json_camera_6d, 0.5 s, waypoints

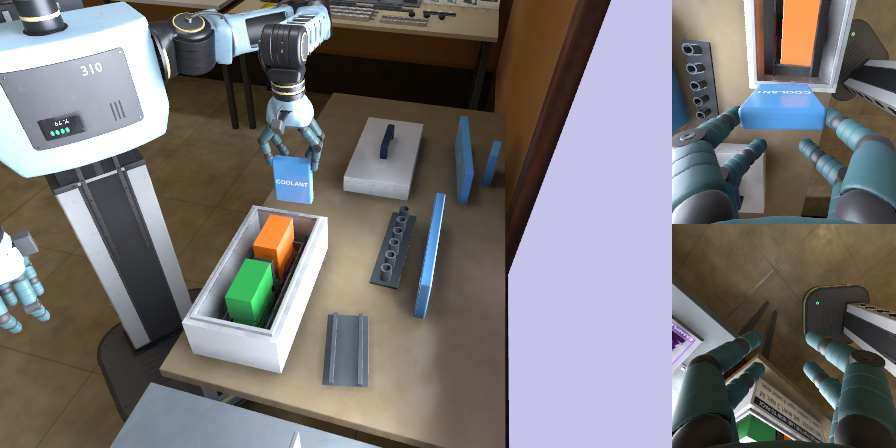R -466 123 681, 0 75 66, -56 -55 62, 41, tips 19 -29 131, 19 29 131, -19 29 131, -19 -29 131. L -84 -134 905, 1 74 67, -98 -13 15, 71, tips 18 42 131, 19 -45 131, -19 -26 130, -19 24 130. Base. Camera 735, 0 -75 -66
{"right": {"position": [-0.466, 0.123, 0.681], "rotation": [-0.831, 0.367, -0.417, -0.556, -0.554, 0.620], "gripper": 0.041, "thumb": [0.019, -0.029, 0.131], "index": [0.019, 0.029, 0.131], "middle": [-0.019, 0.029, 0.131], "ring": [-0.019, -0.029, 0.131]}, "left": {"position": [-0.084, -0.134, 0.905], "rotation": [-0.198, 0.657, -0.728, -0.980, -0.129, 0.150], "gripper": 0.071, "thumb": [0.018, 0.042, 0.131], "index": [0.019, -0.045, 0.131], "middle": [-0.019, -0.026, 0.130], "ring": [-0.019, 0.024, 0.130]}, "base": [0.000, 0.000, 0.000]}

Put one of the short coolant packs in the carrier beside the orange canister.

{"right": {"position": [-0.466, 0.123, 0.681], "rotation": [-0.832, 0.368, -0.416, -0.556, -0.554, 0.620], "gripper": 0.041, "thumb": [0.019, -0.029, 0.131], "index": [0.019, 0.029, 0.131], "middle": [-0.019, 0.029, 0.131], "ring": [-0.019, -0.029, 0.131]}, "left": {"position": [-0.106, -0.118, 0.898], "rotation": [-0.237, 0.647, -0.724, -0.972, -0.162, 0.172], "gripper": 0.058, "thumb": [0.018, 0.039, 0.131], "index": [0.019, -0.038, 0.131], "middle": [-0.019, -0.036, 0.131], "ring": [-0.019, 0.034, 0.131]}, "base": [0.000, 0.000, 0.000]}
